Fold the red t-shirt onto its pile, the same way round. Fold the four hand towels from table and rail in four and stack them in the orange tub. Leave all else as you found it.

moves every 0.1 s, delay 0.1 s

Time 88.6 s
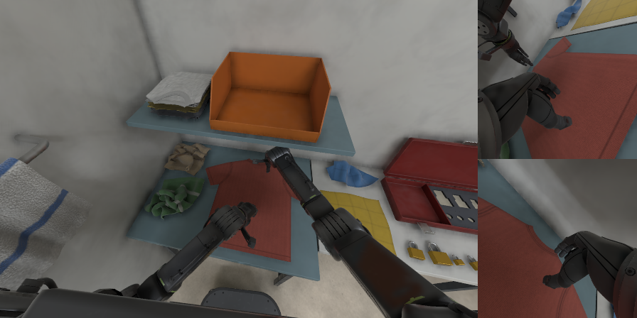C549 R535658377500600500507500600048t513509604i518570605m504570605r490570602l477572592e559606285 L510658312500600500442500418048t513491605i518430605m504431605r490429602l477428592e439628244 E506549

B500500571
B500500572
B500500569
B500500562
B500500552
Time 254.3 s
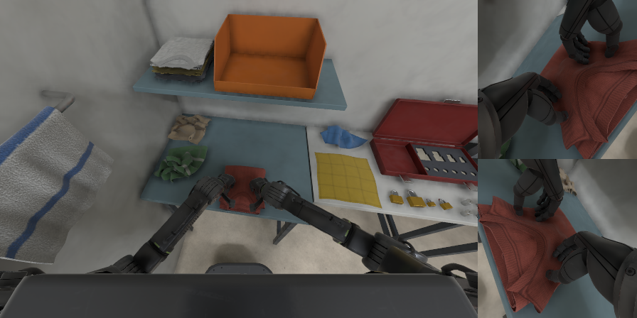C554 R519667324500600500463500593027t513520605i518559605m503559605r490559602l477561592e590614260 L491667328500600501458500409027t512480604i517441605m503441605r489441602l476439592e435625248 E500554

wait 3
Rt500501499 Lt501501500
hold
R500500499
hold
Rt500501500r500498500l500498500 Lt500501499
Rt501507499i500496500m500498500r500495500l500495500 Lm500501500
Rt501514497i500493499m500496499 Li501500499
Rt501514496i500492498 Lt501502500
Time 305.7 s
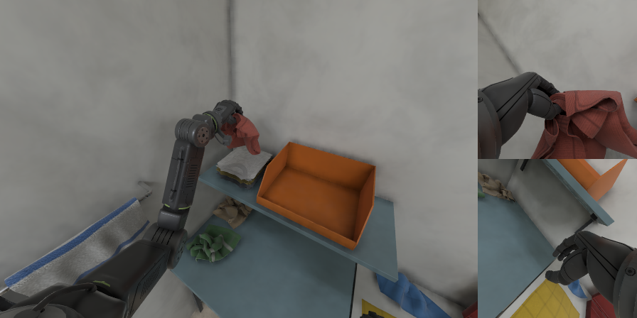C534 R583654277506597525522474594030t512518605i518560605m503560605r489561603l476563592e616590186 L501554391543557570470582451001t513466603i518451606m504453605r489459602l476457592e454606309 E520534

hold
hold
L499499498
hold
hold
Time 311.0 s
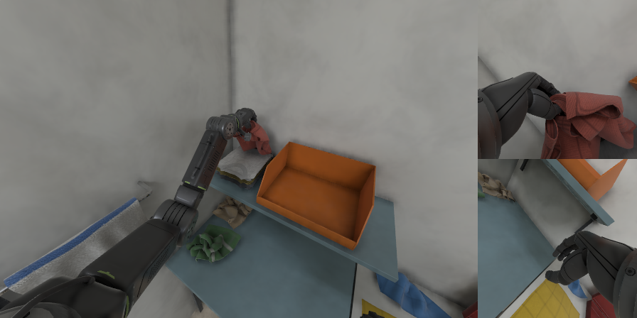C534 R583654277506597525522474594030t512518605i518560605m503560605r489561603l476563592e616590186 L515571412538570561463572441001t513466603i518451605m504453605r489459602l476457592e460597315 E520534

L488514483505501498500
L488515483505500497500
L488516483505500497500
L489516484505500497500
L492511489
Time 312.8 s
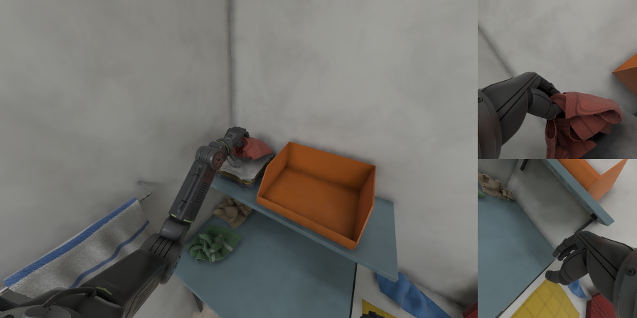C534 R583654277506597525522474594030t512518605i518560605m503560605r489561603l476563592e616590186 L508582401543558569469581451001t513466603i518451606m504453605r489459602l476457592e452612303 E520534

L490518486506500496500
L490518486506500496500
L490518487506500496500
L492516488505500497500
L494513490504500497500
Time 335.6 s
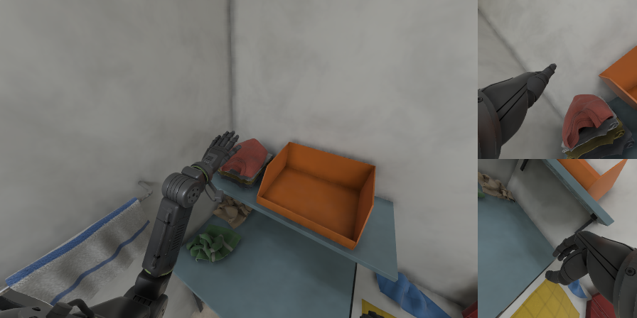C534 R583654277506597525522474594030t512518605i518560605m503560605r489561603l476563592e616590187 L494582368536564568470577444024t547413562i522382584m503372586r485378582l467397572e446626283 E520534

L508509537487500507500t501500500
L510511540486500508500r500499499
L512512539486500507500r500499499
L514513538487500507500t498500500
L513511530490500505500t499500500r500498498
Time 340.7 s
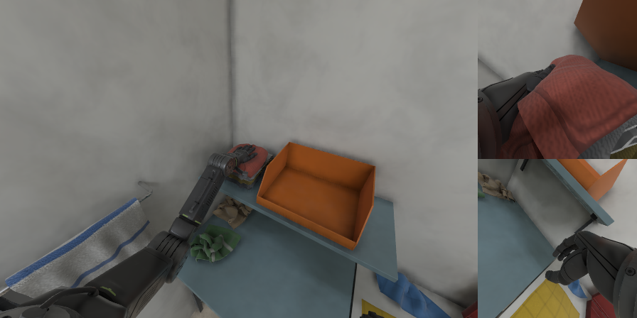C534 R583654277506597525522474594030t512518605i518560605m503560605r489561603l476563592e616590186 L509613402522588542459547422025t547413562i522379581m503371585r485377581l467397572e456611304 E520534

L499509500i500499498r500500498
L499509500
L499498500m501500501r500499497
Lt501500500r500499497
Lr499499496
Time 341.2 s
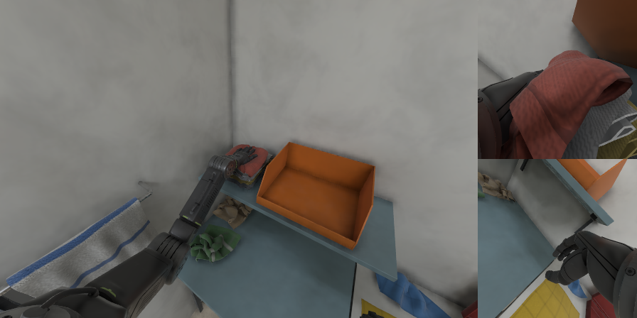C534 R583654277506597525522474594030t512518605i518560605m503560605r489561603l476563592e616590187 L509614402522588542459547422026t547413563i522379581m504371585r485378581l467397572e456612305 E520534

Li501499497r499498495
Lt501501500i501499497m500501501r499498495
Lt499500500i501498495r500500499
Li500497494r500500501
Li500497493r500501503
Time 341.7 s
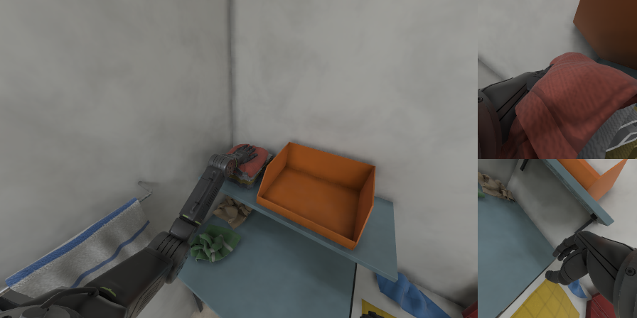C534 R583654277506597525522474594030t512518605i518560605m503560605r489561603l476563592e616590186 L509614402522588542459547422026t547413562i523379581m504371586r485376577l467397572e456611304 E520534

Li500496492
Li500499497r501502504
Li500501502
Li499505508r501502503
Li500504506r500502502
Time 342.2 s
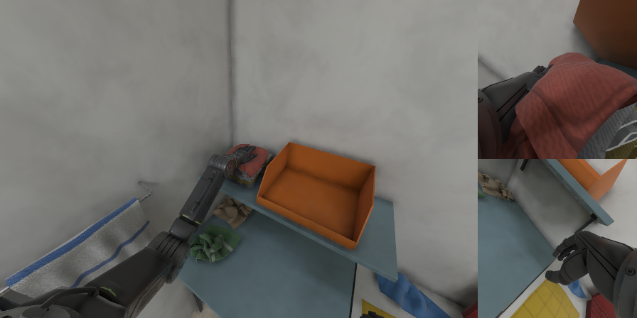C534 R583654277506597525522474594030t512518605i518560605m503560605r489561603l476563592e616590186 L509614402522588542459547422027t547413562i523376576m504371586r485377581l467397572e456611304 E520534

Lt499500501
Lm499500501
Lr500501500
L498498499
L498492499
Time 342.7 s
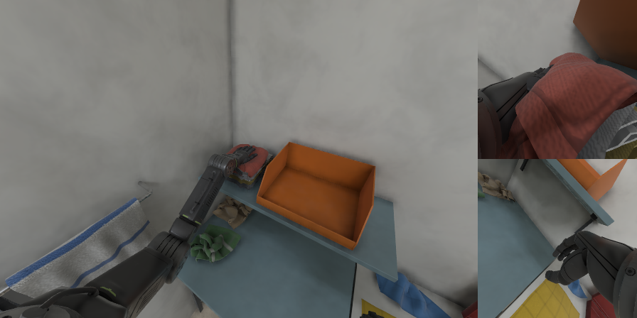C534 R583654277506597525522474594030t512518605i518560605m503560605r489561603l476563592e616590186 L509614402522588542459547422025t546413563i523380581m503371586r485379582l467397572e456611304 E520534

L498483498m500500499
L497473497t500500499r500500501
L496467495m500500499
L495465493r500499500
L495470492t501500500
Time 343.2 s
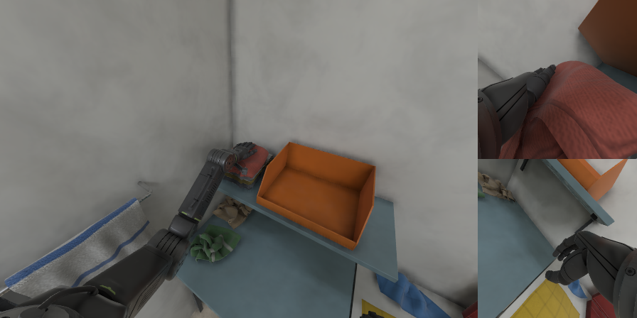C534 R583654277506597525522474594030t512518605i518560605m503560605r489561603l476563592e616590186 L509607401522588542459547422025t546413563i523380581m503371585r485379582l467397572e456610305 E520534

L496480493t500499500
hold
Lt499500500
Lt501500500
Lt501500500
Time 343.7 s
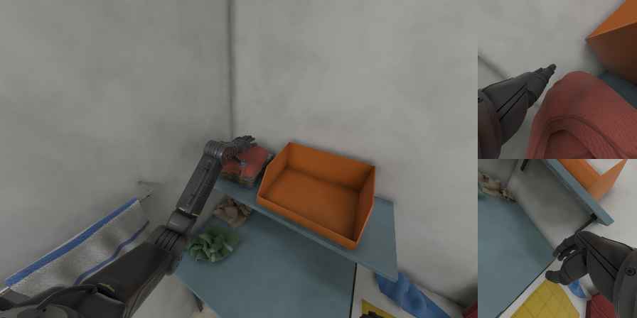C534 R583654277506597525522474594030t512518605i518560605m503560605r489561603l476563592e616590186 L508600399522588541459547422024t546412562i523380581m503371585r485378582l467397572e455608307 E520534

hold
L497495496
L494487489
L490480481
L487477472
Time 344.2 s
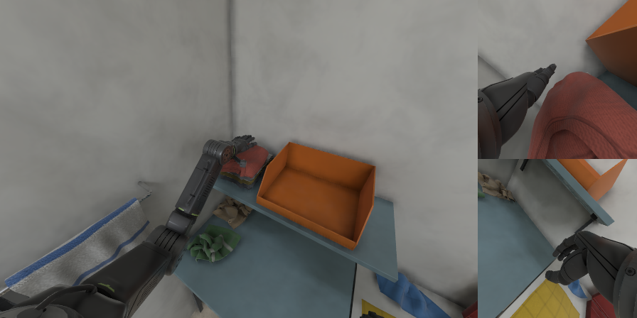C534 R583654277506597525522474594030t512518605i518560605m503560605r489561603l476563592e616590186 L507598398522588541459547422025t547413562i523380581m503371585r485378582l467397572e455608307 E520534

L485478468
L485483470
L488488476
L492494485
hold
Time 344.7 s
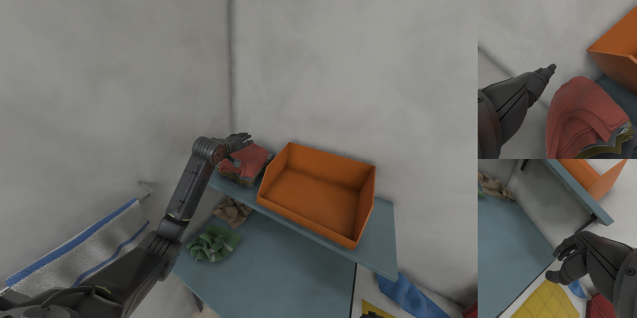C534 R583654277506597525522474594030t512518605i518560605m503560605r489561603l476563592e616590186 L502590387522588542459547422025t547413562i523380581m503371585r485378582l467397572e450611304 E520534

hold
hold
hold
L501492495503499499500
L503485492506498497500
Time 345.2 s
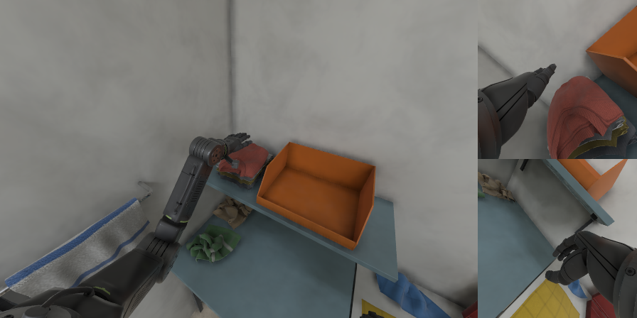C534 R583654277506597525522474594030t512518605i518560605m503560605r489561603l476563592e616590186 L502590386522588542459548422025t547413562i523380581m503371585r485378582l467397572e450611304 E520534

L508476487510497495500
L513470482513496494500
L517471478515495493500
L521476476516494493500e512512487
L523483474514494494500e510511487
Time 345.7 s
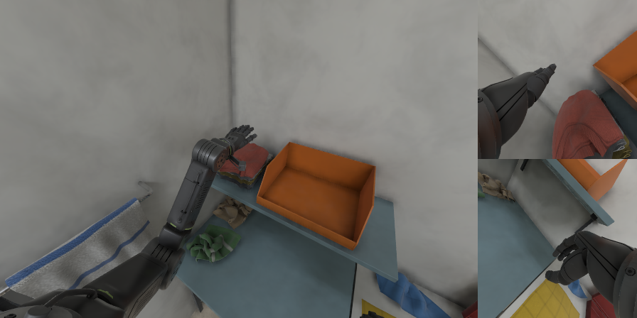C534 R583654277506597525522474594030t512518605i518560605m503560605r489561603l476563592e616590186 L507579380526578558468563429025t547413562i523380581m503371585r485378582l467397572e454615301 E520534

L526489473512493495500e508509489
L529492471511493496500e507506492
L533495469510492496500e507503495
L536496467510492496500e508501498
L537497466510492496500e515502496
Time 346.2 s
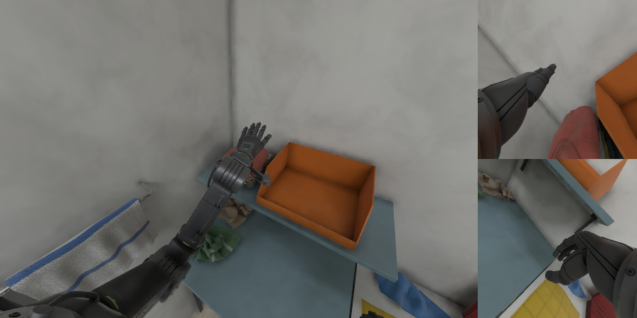C534 R583654277506597525522474594030t512518605i518560605m503560605r489561603l476563592e616590186 L518576371523567570478574436025t547413562i523380581m503371585r485378582l467397572e456617298 E520534

L533498469509494497500e520504493
L527498475507495497500e522505491
L517499483
L508499491
hold
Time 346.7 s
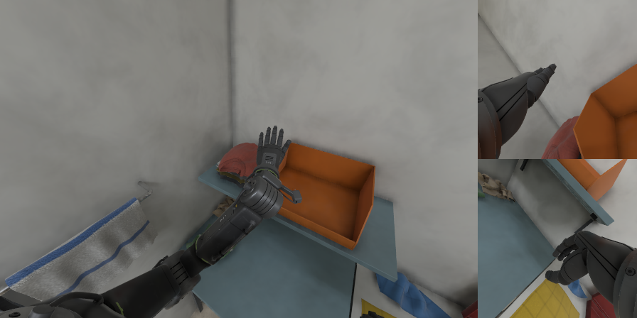C534 R583654277506597525522474594030t512518605i518560605m503560605r489561603l476563592e616590186 L529575361520559578486581443025t547413562i523380581m503371585r485378582l467397572e463619295 E520534

hold
hold
L499499499
Lr500499499
Lt509507504i499504505m500502503
Lt519528517i497513513m500511510r501504504l500501501
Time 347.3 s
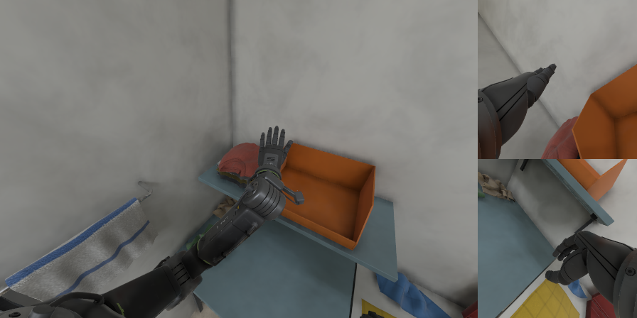C534 R583654277506597525522474594030t512518605i518560605m503560605r489561603l476563592e616590186 L530575360520559578486581443025t547413562i523380581m503371585r485377581l467397572e464619295 E520534

Lt512553533i496521518m500522516r502514512l502502503
Lt484573538i496527518m500532516r503521516l506508509
Lt451575527m500526511r503522514l509514513
Lt453551513m500517505r502515508l507511510
Lt469528500m500508502r502513505l504506505
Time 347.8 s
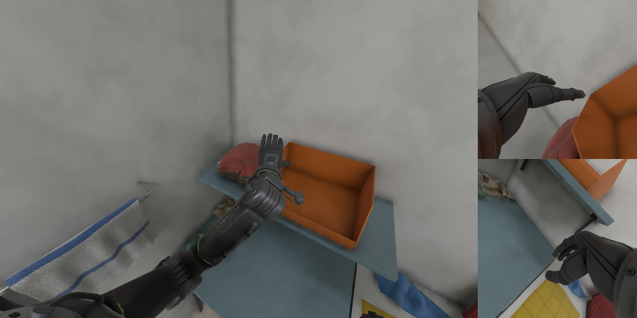C534 R583654277506597525522474594030t512518605i518560605m503560605r489561603l476563592e616590186 L530575361520559578486581443074t534493606i518409603m503405605r488400598l474407582e464619295 E520534

Lt489511497m500504500r501508503l502503502
Lt495505498
Ll501501501
B499499504
B497497512
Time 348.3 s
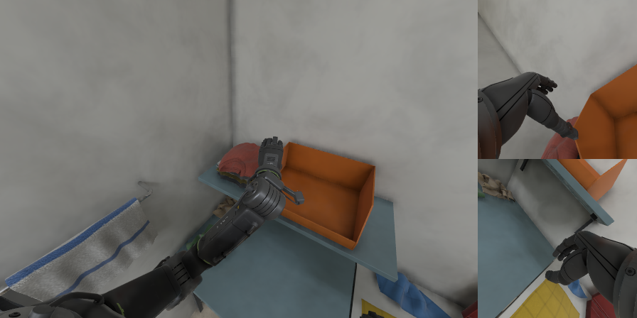C534 R583654277506597525522474594030t512518605i518560605m503560605r489561603l476563592e616590187 L530575360520559578486581443081t513511603i518410604m503410605r490410602l477412585e464619295 E520534

B495495521
B493494529
B490492537
B488490545
B487488552
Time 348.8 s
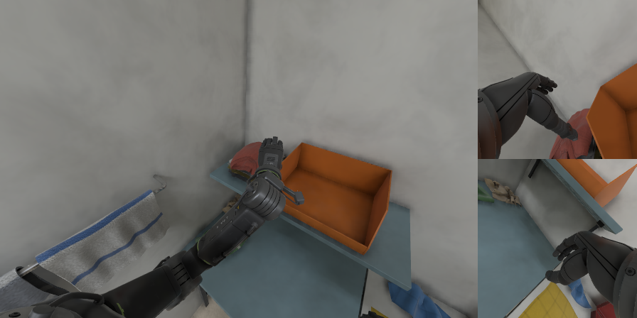C534 R583654277506597525522474594030t512518605i518560605m503560605r489561603l476563592e617590187 L530575360520559578486581443081t513511603i518410604m503410605r490410602l477412585e463619293 E520534

B486486558
B485485564
B483484569
B482483573
B482481577
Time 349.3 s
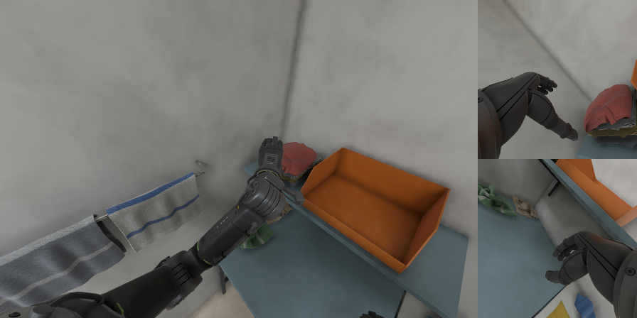C534 R583654277506597525522474594030t512518605i518560605m503560605r489561603l476563592e617590188 L530575360520559578486581443081t513511603i518410604m503410605r490410602l477412585e462619292 E520534

B481481579
B481481581
B481481581
B481481581
B480481579
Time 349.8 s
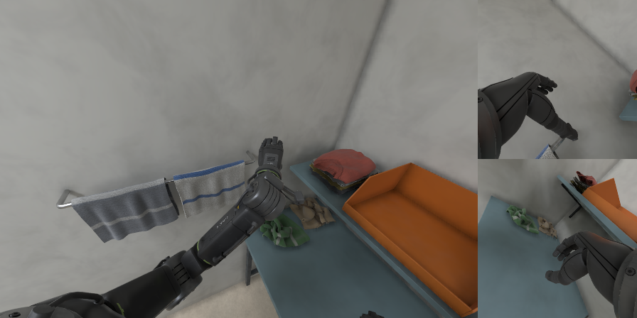C534 R583654277506597525522474594030t512518605i518560605m503560605r489561603l476563592e618590189 L530575361520559578486581443081t513511603i518410604m503410605r490410602l477412585e462619292 E520534

B481481577
B482482574
B483484570
B484485566
B486486560
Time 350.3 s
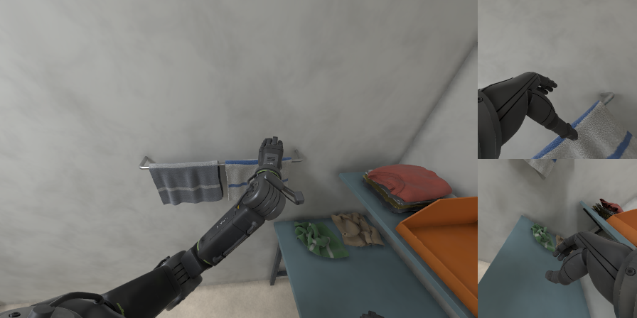C534 R583654277506597525522474594030t512518605i518560605m503560605r489561603l476563592e617590189 L530575361520559578486581443081t513511603i518410604m503410605r490410602l477412585e462619293 E520534

B487487554
B489489547
B490491539
B492493531
B494495523
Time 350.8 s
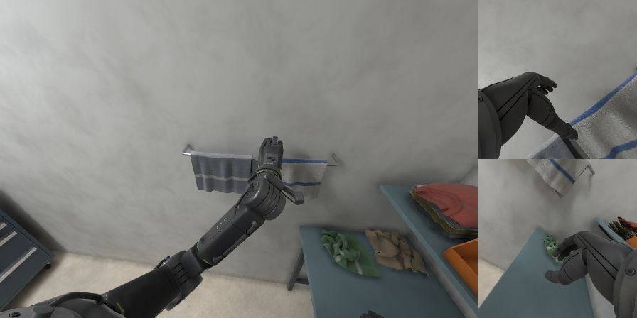C534 R583654277506597525522474594030t512518605i518560605m503560605r489561603l476563592e616590187 L530575361520559578486581443081t513511603i518410604m503410605r490410602l477412585e463619294 E520534

B496497515
hold
hold
hold
hold
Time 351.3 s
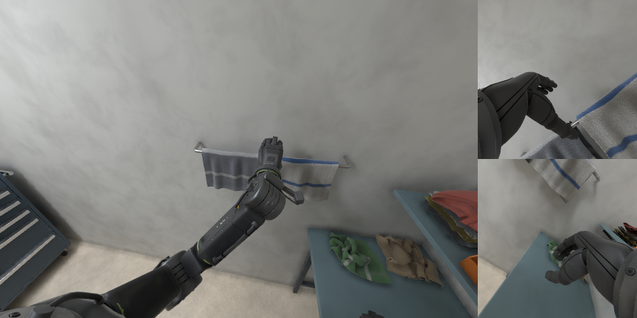C534 R583654277506597525522474594030t512518605i518560605m503560605r489561603l476563592e616590186 L530575361520559578486581443081t513511603i518410604m503410605r490410602l477412585e464619295 E520534

hold
hold
hold
hold
hold
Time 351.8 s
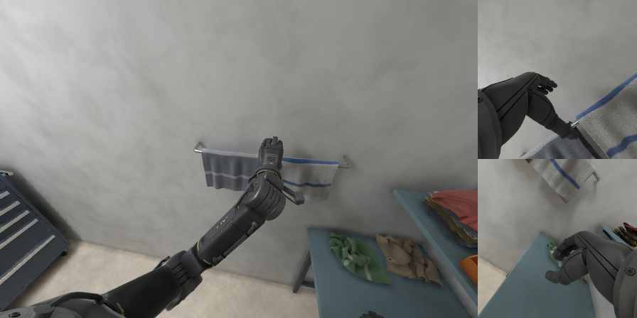C534 R583654277506597525522474594030t512518605i518560605m503560605r489561603l476563592e616590186 L530575361520559578486581443081t513511603i518410604m503410605r490410602l477412585e464619295 E520534

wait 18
Re495505495
Re484515485
Re471525474
Re458533467
Re449537466
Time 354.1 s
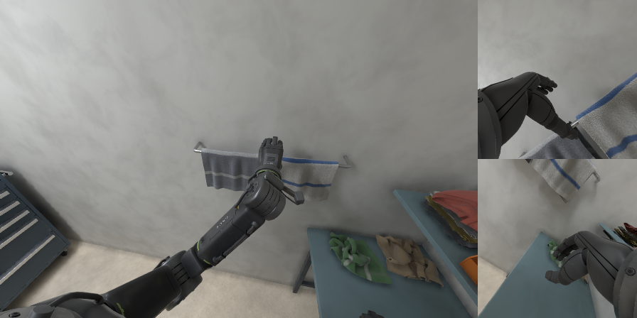C534 R582654277505597525522474594030t512518605i518560605m503560605r489561603l476563592e609596180 L530575360520559578486581443081t513511603i518410604m503410605r490410602l477412585e464619295 E520534

Re441539469
Re435538474
Re431537480
R500500499e427535487
Re425534494
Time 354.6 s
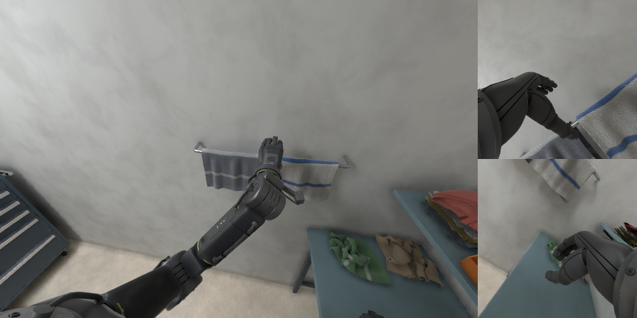C534 R582654277505597525522474594030t512518605i518560605m503560605r489561603l476563592e590609171 L530575361520559578486581443081t513511603i518410604m503410605r490410602l477412585e464619295 E520534

Re422531502
Re420529510
R499499499500500499500e418525519
Re421521525
Re442513522
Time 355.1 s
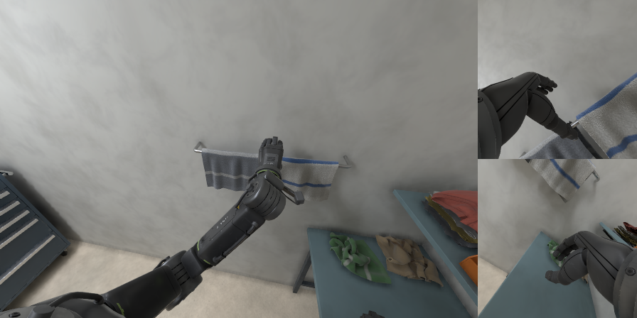C534 R583654277505597526522474594030t512518605i518560605m503560605r489561603l476563592e554622174 L530575361520559578486581443081t513511603i518410604m503410605r490410602l477412585e464619295 E520534

hold
R499500499
hold
R500500498
hold
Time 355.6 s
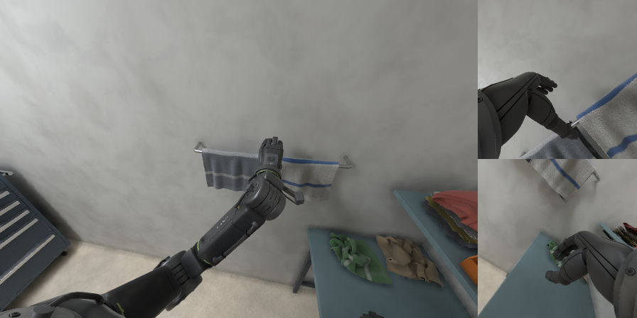C534 R583654277506597526522474594030t512518605i518560605m503560605r489561603l476563592e545624177 L530575361520559578486581443081t513511603i518410604m503410605r490410602l477412585e464619295 E520534

hold
hold
hold
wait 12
R499494507502499500500i500501500m500501500r500501500e508503504 Lt500499500i500501500
R499487517504499499500t500499500l500501500e518505507 L499499500t500498501i500502501m500502500r500501500l500501501
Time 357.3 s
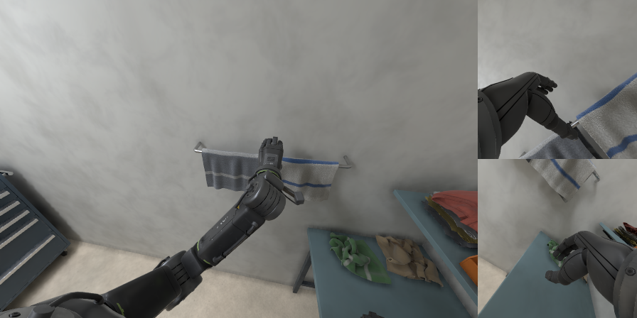C534 R583654277506597526522474594030t512518605i518560605m503560605r489561603l476563592e545624177 L530575361520559578486581443081t513511603i518411604m503410605r490410602l477412585e464619295 E520534

R499477530508498498500e532508511 L500499501
R499469539511498498500i500501500m500501500r500501500e541509517 L500500502m500502500r500502500l500502501
R498464545513497498500t500499500e537511526 L500500502
R498461547513497498500t500499500i500502500m500501500r500501500l500501500e533512532 L500500502t500499500i500502500m500502500r500502500
R498459547513496497500i500501500m500501500 L500499502t500496501i500502501
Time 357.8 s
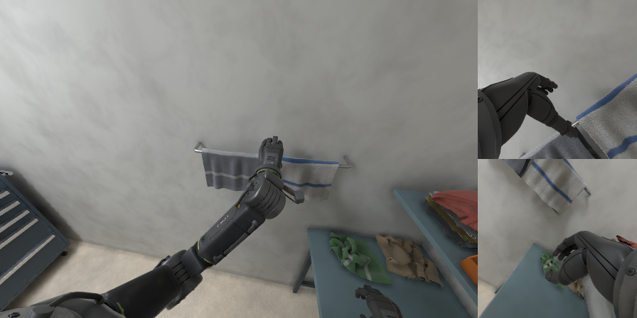C534 R583644291507593537519462591032t512517604i518562605m503562605r489562603l476563592e556627182 L530575361520559578486581443081t513509604i518412605m503412605r490412602l477414587e464618295 E520534

R498458546514496497500t500498500i500501500m500501500r500501500l501502500 L500499502t500488503i500507502m500505501r500502500l500501501
R498458545514496497500m500501500 L500499502t500499500i500501500m500501500l500502501
R498457545514497497500i500501500m500501500r500502500 L500499502t499500500i500502500m500502500r500502500l500499500
R498454544512497498500m500501500l500501500e518505549 L500499503499500500500t500498500r500502500l500501501
R497451544510498499500t500499500i500502500m500501500e524502552 L500499503498500500500t500501500m500502500l500499499
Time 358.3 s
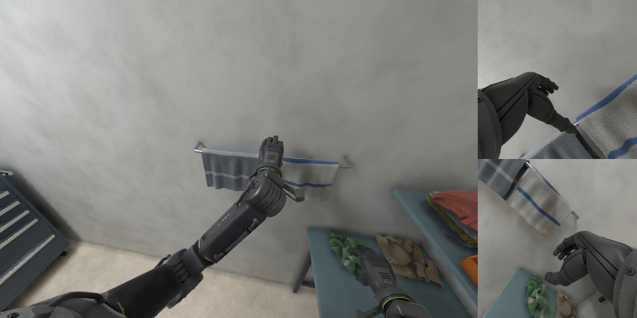C534 R582627310508584553513446583035t512515604i518563605m503563605r489564603l477565592e565631198 L531575363520559578486581443076t513505605i518417606m503416605r490415602l477415587e465618296 E520534

R497447543508498499500i500501500m500501500e524498558 L500499503497500501500t500499500i500501500m500501500r500502500l500503502
R497447540506499499500e519496559 L500499502497500501500t500491501i500506501m500503500r500502500
R498460528 Lt500500499i500501500m500501500
R498476515 L499499500t500491501i500505501m500503500
Lt500505499i500498499m500499500
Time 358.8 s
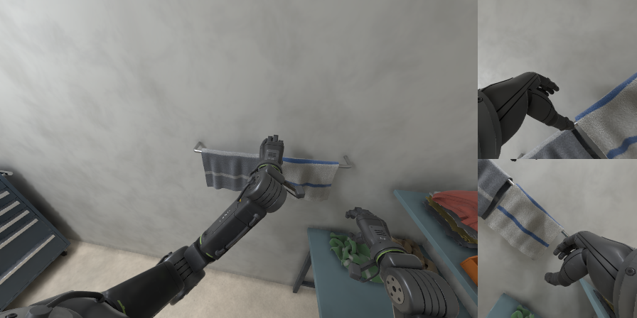C534 R581608326508579560511439578037t512515604i518564605m503564605r489564603l477566592e572631220 L531575364519562576485579440068t513499605i518420606m503418605r490417602l476417589e466617296 E520534

Lt500504499i500498499
Lm500499500
hold
R499497502501500500500t501499500i500501500m500501500r500501500l500501500 Lt500499500i500501500m500502500r500502500l500501501
R498482513503499500500 L500500501499500500500t500495501i500504501
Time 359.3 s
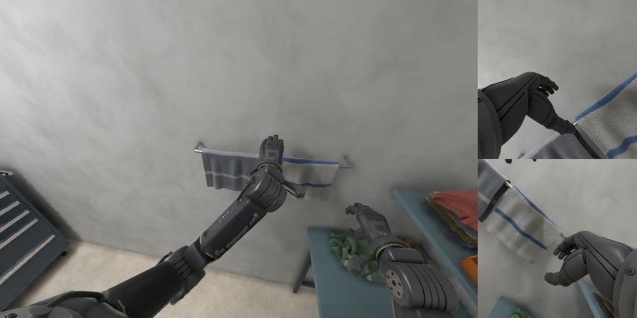C534 R581607327508579561511439578037t512515604i518564605m503564605r489564603l477566592e573631222 L531575364519562576485579440073t512503605i518418605m503418605r490417602l476417589e466617297 E520534

R497465525504499500500l500502500e513489538 L500500502498500500500t500498500i500503500
R497452534505499499500t500499500l500501500e518483551 L500500503497501501500t500497500r500502500l500501501
R498449538505499499500t500499500i500501500m500501500r500501500l500501500e520478554 L500500504497501501500t500491500i500505500m500502500r500503500l500502501
R499452539506499499500e516477551 L501499504497500501500t500499500i500501500m500503500
R499458538506499499500t500499500i500501500m500501500r500502500l500501500e516475545 L501498504497500501500t500495500i500504500r500504500l500503501
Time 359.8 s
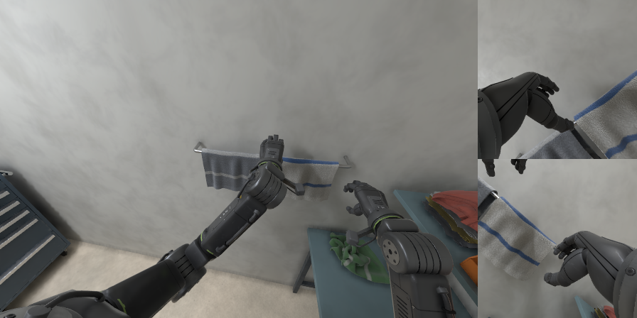C534 R581591340508575566509434575040t513513604i518565605m503566605r489566603l477568592e578625239 L531576365519565574484576437060t513495605i518424605m504421605r490421602l477421590e466616297 E520534

R500466537t500499500i500501500m500501500e512476540 L501498505496500501500t500501500i500501500r500502500l500501500
R501474537502499500500t500498500i500501500m500501500l500501500e510476537 L502499507495501501500t500498500i500504500m500505500r500505500l500504501
R502481537500499500500e515473533 L503501511494501502500
R503485538498498500500i500501500m500501500l500501500e516472531 L503503515493501502500t500498500i500505500m500505500r500505500l500506501
R504488537497499500500e512472529 L504505519492501502500i500504500m500505500r500504500
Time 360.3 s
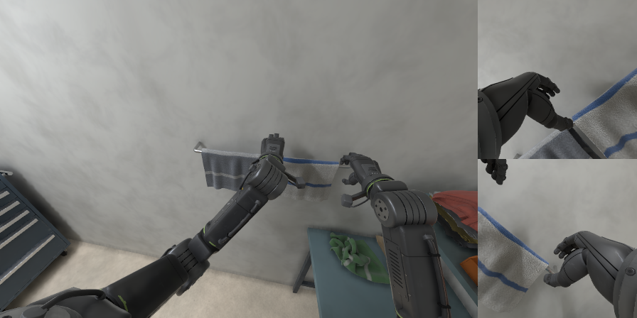C534 R581581355507574567508432573043t513512604i518567605m503567605r489567603l477569592e584615254 L533576369518570569482571432055t513494605i518428605m504427605r490427602l477426592e469613300 E520534

R504490535497499500500r500501500 L505506521492501502500t500498500i500504500m500505500r500505500l500504500
R504493530498499501500 L505505519494501501500m500505500
R503495523498499501500 L504504516495500501500t500498500m500503500
R501498514 L502502509t500498500
Lt500497500
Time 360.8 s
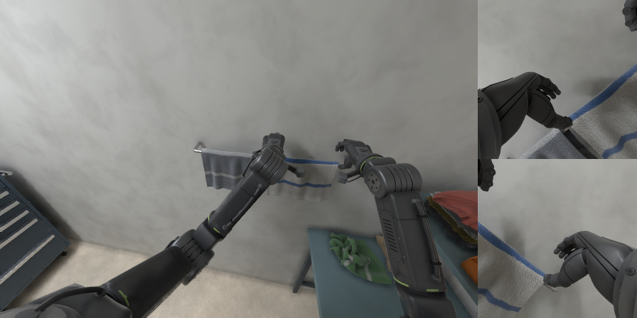C534 R583578367506576564507435576043t513511604i518567605m503567605r489568603l477569592e585606262 L535579376517576562480565426047t513492605i518432605m504432605r490432602l477430592e471609303 E520534

Lt500500499i500501500
Lt500494499i500505499m500502499
Lt500499500i500501500m499500500
Lt500499500i500499500
Lm500499500
hold
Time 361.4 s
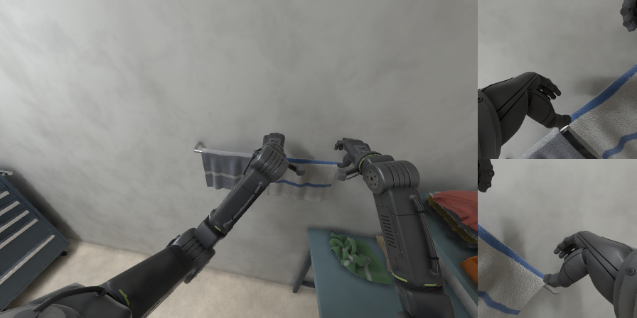C534 R583578368506576564507435576043t513511604i518567605m503567605r489568603l477569592e585606263 L535579376517577562480564426043t513489605i518433605m503433605r490432602l477430592e471608304 E520534

R499499498
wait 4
R500500501498500500500 L498501500
R501501503497501500500e506492504 L498502501499500500500
R501502504495501500500e507489506 L497504502
R502503505495501500500e507488506 L497504503498499501500
